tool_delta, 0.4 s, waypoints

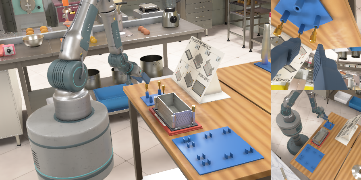R -24 715 1817, 42 69 59, -82 0 58, 32. Camera 830, -3 39 92, 100 8 0

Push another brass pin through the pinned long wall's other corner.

R501496545
